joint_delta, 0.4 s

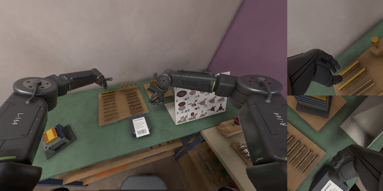R joints 91 31 -103 90 96 -69 132, 525 -45 1002, -17 71 -68, 22 -65 -73, 14, tips 12 26 105, 20 52 106, 5 53 106, -8 34 56, -17 33 50. L joints 91 30 -121 53 77 -40 58, 713 306 960, 0 0 -100, -95 -32 0, 14, tips 13 -26 105, 20 -52 105, 5 -53 106, -8 -34 55, -18 -33 50. Torso joints 795. Base. Head 0 46. Camera 134 2 1466, 70 0 -72, 0 -100 0

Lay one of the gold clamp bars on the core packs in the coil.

R500500500500500500500499t500500500i500500500m500500500r500500500l500500500 L432474503445464551534499t500500500i500500500m500500500r500500500l499500499 B500500500 E501500
